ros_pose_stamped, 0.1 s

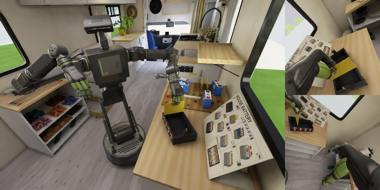R 381 -211 382, 0 -1 -100, 92 39 0, 96, tips 15 -12 123, 21 106 124, 4 106 125, -13 107 122, -28 104 102. L 514 286 191, 9 -2 -100, -96 25 -9, 0, tips 15 -39 124, 24 -50 125, 4 -51 125, -11 -43 56, -22 -42 51. Base. Camera 1041 -168 726, -76 33 -56, 44 90 -7
right_pose: {position: {x: 0.3809, y: -0.2113, z: 0.3818}, orientation: {x: 0.552, y: 0.834, z: -0.002, w: 0.003}}
right_gripper: {position: 0.0960}
right_thumb: {thumb_x: 0.0150, thumb_y: -0.0121, thumb_z: 0.1231}
right_index: {index_x: 0.0211, index_y: 0.1057, index_z: 0.1242}
right_middle: {middle_x: 0.0040, middle_y: 0.1063, middle_z: 0.1253}
right_ring: {ring_x: -0.0125, ring_y: 0.1067, ring_z: 0.1216}
right_little: {little_x: -0.0281, little_y: 0.1044, little_z: 0.1022}
left_pose: {position: {x: 0.5141, y: 0.2857, z: 0.1908}, orientation: {x: -0.610, y: 0.791, z: -0.035, w: 0.028}}
left_gripper: {position: 0.0000}
left_thumb: {thumb_x: 0.0146, thumb_y: -0.0389, thumb_z: 0.1239}
left_index: {index_x: 0.0240, index_y: -0.0499, index_z: 0.1254}
left_middle: {middle_x: 0.0042, middle_y: -0.0507, middle_z: 0.1249}
left_ring: {ring_x: -0.0105, ring_y: -0.0431, ring_z: 0.0560}
left_little: {little_x: -0.0222, little_y: -0.0420, little_z: 0.0507}
base: {forward: 0.0000, left: 0.0000, turn_left: 0.000}

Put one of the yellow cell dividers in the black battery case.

right_pose: {position: {x: 0.3808, y: -0.2113, z: 0.3818}, orientation: {x: 0.552, y: 0.834, z: -0.003, w: 0.002}}
left_pose: {position: {x: 0.5197, y: 0.2941, z: 0.1834}, orientation: {x: -0.598, y: 0.800, z: -0.042, w: 0.029}}
left_gripper: {position: 0.0002}
left_thumb: {thumb_x: 0.0182, thumb_y: -0.0600, thumb_z: 0.1149}
left_index: {index_x: 0.0207, index_y: -0.0387, index_z: 0.1206}
left_middle: {middle_x: 0.0054, middle_y: -0.0417, middle_z: 0.1194}
left_ring: {ring_x: -0.0107, ring_y: -0.0433, ring_z: 0.0559}
left_little: {little_x: -0.0215, little_y: -0.0412, little_z: 0.0515}
